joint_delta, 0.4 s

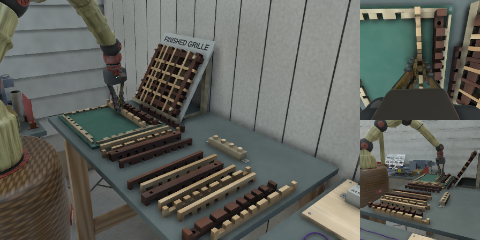R joints -60 40 25 68 -4 42 -48, 404 622 900, 8 5 -100, 93 36 10, 11. Torso joints 274. Base. Camera 277 -703 1386, 28 88 -39, 96 -29 2

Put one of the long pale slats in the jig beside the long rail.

R503508498495508508490489 B500500500
